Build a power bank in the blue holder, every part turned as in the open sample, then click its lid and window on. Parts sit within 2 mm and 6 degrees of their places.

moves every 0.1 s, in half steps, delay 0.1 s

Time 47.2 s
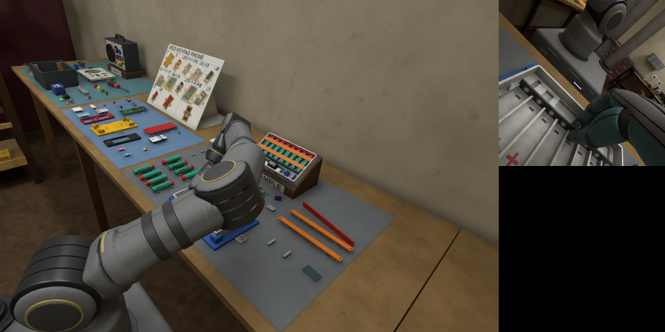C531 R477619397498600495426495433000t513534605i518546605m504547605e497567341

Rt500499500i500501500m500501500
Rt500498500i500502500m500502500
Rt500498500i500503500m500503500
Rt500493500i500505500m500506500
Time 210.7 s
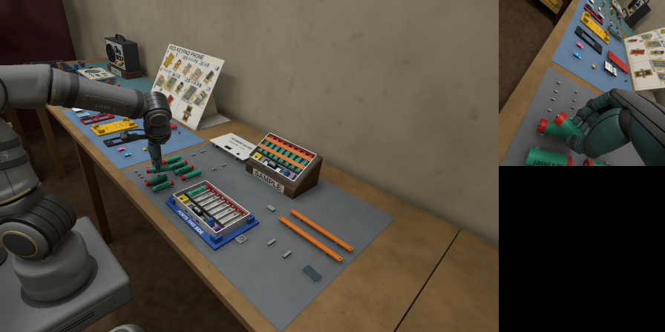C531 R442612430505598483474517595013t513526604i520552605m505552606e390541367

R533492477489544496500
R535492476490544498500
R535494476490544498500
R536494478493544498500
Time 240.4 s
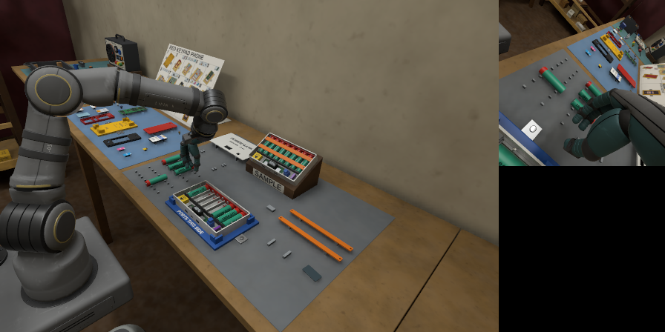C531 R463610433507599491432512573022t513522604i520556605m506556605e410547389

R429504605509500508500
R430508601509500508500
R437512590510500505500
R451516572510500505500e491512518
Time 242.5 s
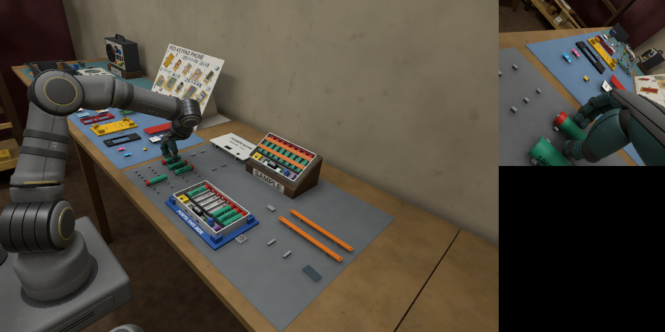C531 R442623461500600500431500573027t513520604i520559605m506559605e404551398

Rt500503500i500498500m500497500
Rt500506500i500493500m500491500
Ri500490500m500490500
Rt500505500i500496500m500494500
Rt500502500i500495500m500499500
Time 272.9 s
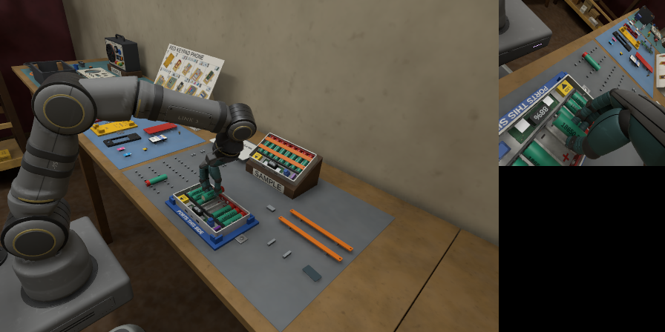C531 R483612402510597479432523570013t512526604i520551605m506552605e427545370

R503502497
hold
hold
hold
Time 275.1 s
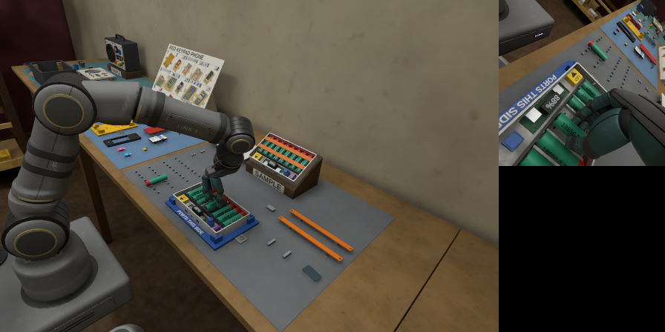C531 R485618401513597480435524573013t512526604i520551605m506552605e427545370

hold
hold
Rt501506499i499497499m500498499
Rt500501500i500499500m500499500
Rt500499500i500501500m500501500
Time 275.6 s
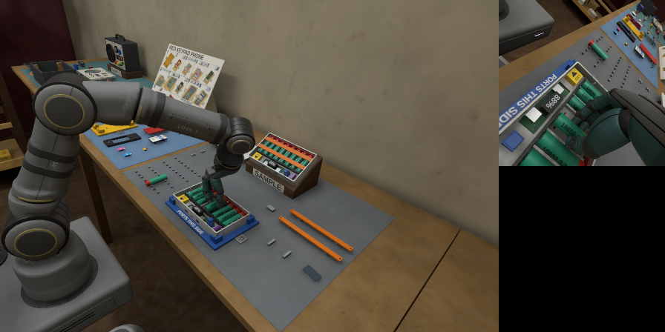C531 R485618401513597480435524573014t512525604i520551605m506552605e427545370

Rt500499500i500502500m500502500
Rt500498500i500503500m500503500
Rt500498500i500503500m500504500
R500500500t500497499m500504500
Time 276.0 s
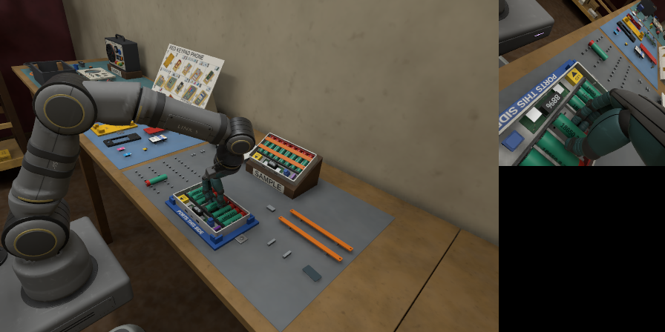C531 R485618401513597480435524573017t512523605i520553606m506553605e427545370

Rm500505501
Rm500505501
Rm500506501
hold
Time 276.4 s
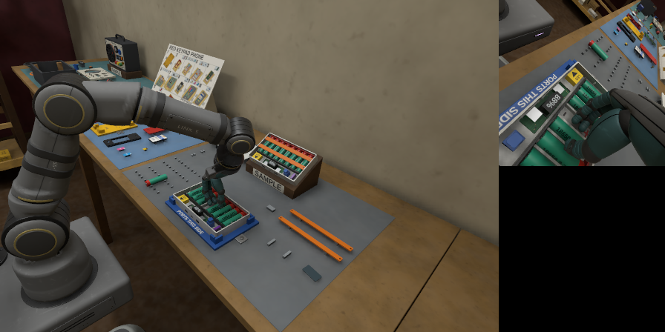C531 R485618401513597480435524573021t512521604i521555606m505554604e427545370

R500496503t501498501m500506501
R500488503m500507502
R498482504
R488476510t500502500
R471472519504500502500i500502500m501500500
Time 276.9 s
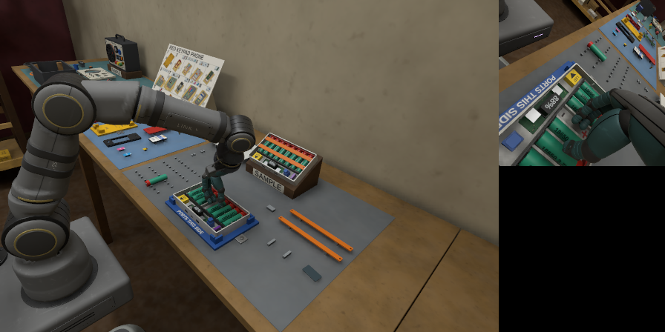C531 R485617401513597480435524573025t513519605i521555606m505559606e426545370

R449470535508498504500m500497499
R425474550511498507500m500496499
R408480562512498508500
R398488568513498510500
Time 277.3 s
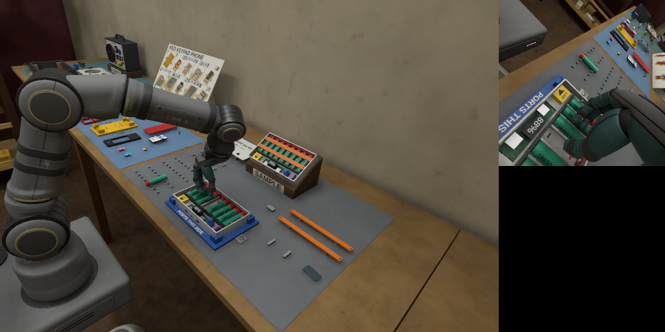C531 R475612408511598484434519573023t513521604i521557606m506558605e418542368

R396492569513498510500
R396496569513498510500
R398500568513498510500i499499500
R399504567515498511500
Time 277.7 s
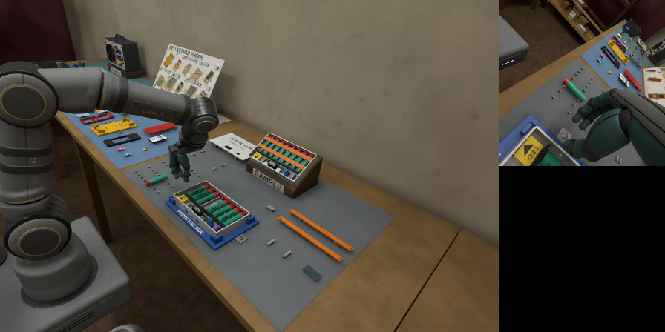C531 R458610419507599491433511573023t513522604i521557606m506557605e412540366

R413510561512498511500
R431518548509498508500
R455520530507498505500
R479512515
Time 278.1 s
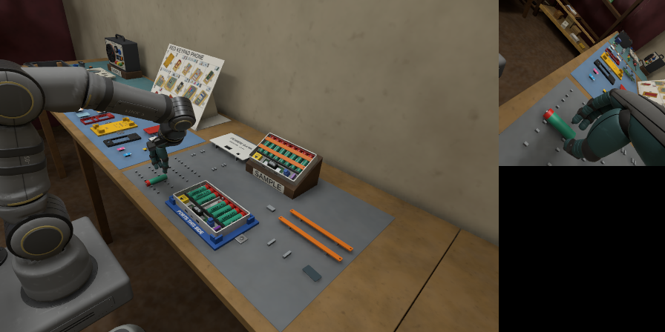C531 R441613431501600499431501573023t513521604i520556606m506557605e407540364

hold
hold
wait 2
R500500500
R499506498t500498500i500503500m500502500
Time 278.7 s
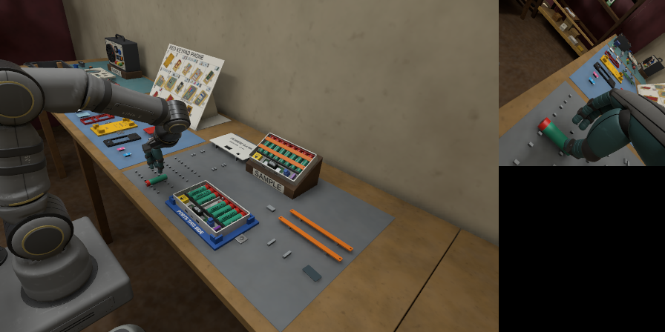C531 R439614432500600500431500572023t513521604i520556606m506557605e407540364

R496518495
R495526494m500502500
R495532494
R496530495
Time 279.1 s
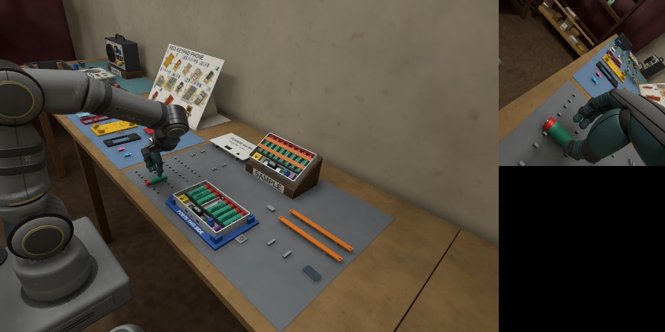C531 R438617431500600500431500572027t512520604i520559606m506559605e407540364

R497528497
R502522499
R502518499
hold
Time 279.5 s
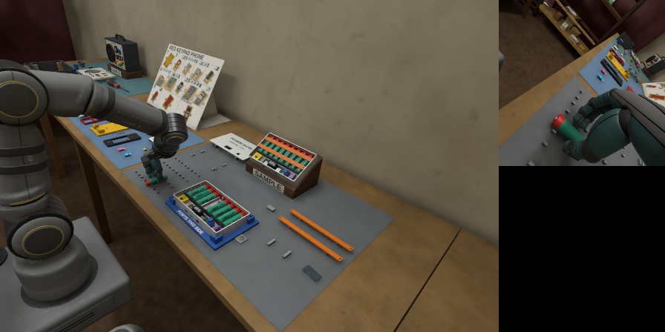C531 R438622431500600500431500572027t512520604i520559606m506559605e408540366

hold
R501500502
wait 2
R502500499t500506500i500494500m500495500
Rt500510500m500490500
Rt500505500i500494500m500495500
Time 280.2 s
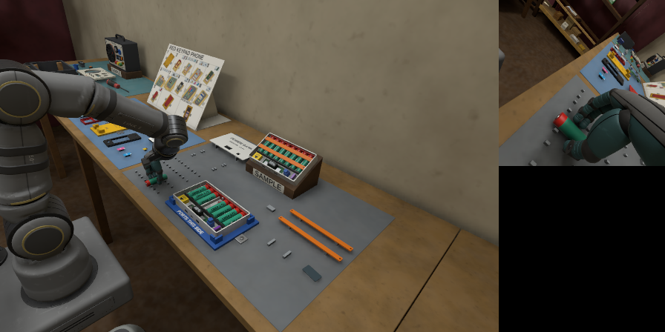C531 R437623431500600500431500572022t513522604i520557606m506557605e408540366

Rt500504500i500493500m500495500
Ri500498499m500499499
Rt501507498i500497499m500497499
Rt501512496i499496498m499495498
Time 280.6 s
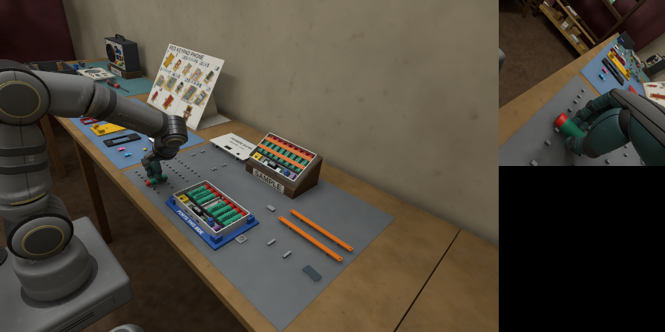C531 R437623431500600500431500572015t512525605i520552606m506552606e408540366

hold
R501496502t501511497i499494498m499493498
R501492502
R503480500499504498500
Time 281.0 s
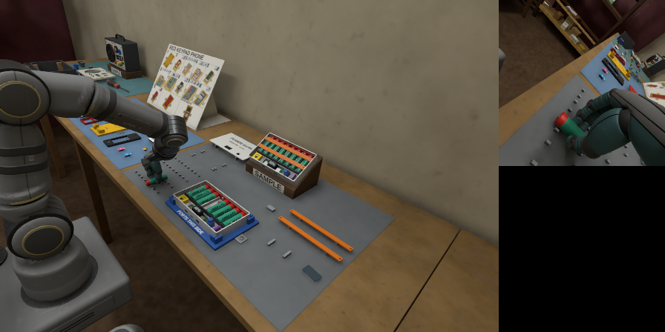C531 R438623431500600500431500573013t512526604i520552605m505552606e408540366

R505466496497508497500
R509458495493518495500
R512464493488528492500
R516474491485536489500
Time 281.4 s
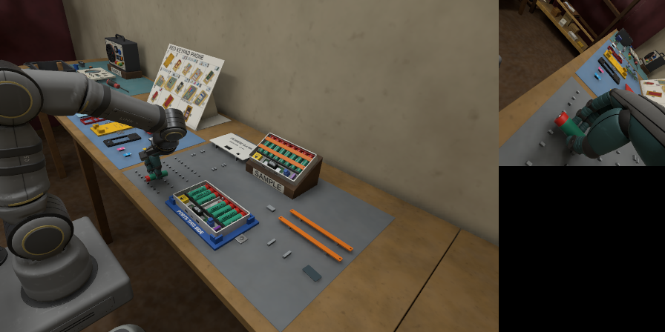C531 R438617430502600498436503577013t513526604i520552605m505552606e404539362

R519482492484540487500
R521486490484542490500
R522488489484542490500
R522490489484542493500
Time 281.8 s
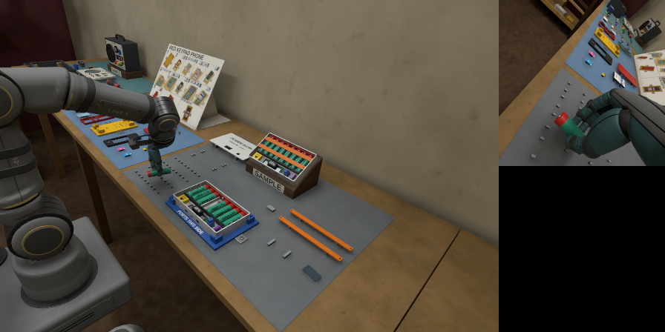C531 R442614428507599486457515589013t513526604i520552605m505552606e400539359

R522492489484542493500
R524492491485542494500
R524492491486542496500
R525492489486542496500
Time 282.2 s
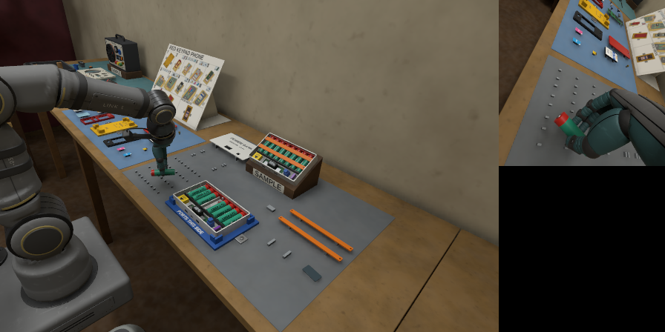C531 R445612426506597476479524595013t513526604i520552605m505552606e399539359

R524494488486544499500
R524496488487544500500
R524496488489544499500
R525496489489544499500
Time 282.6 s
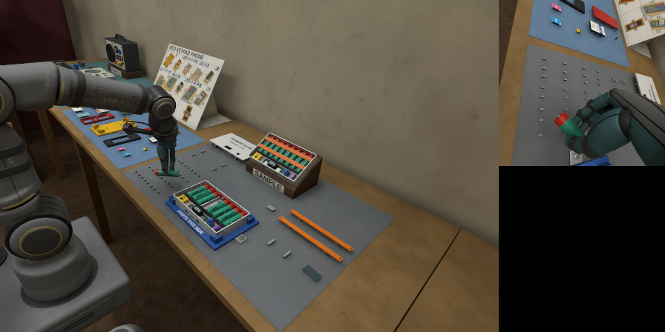C531 R449611424500595467505533594013t513526604i520552605m505552606e399539359

R527496488490544501500
R525496487491544502500
R525496487493544501500
R527496485493546501500
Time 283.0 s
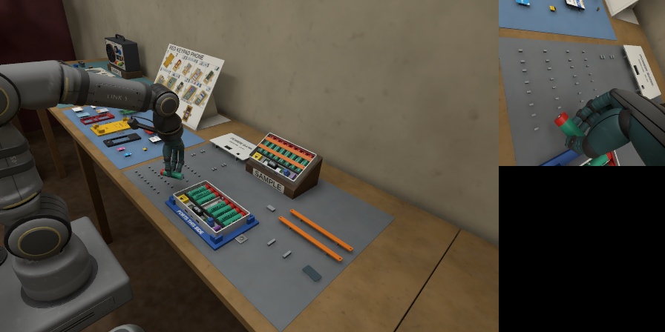C531 R453610422490592463530538588013t513526604i520552605m505552606e400539361

R527496485496546501500
R527496485496546501500
R526496484497546500500
R524498485497544500500
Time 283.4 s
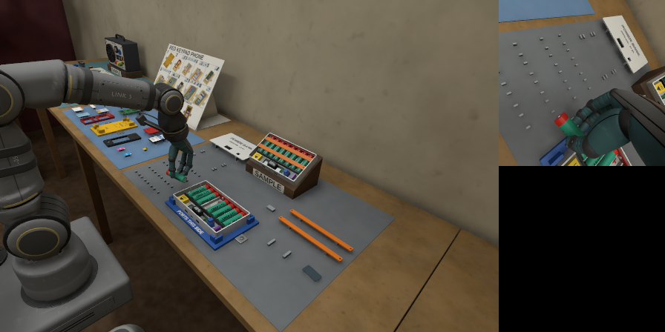C531 R457610419479591464552541575013t513526604i520552605m505552606e401539361

R524498485497544500500
R526498484499544498500
R527498485500546497500
R526498484500546497500t500511497m500494497
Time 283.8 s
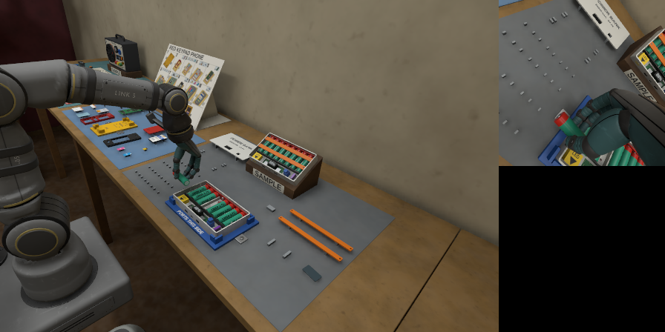C531 R461609416469591471573542554013t513526604i520552605m505552606e402539362

R526498484500546497500
R524500485502544496500
R524500485502544493500
R523500483501544492500
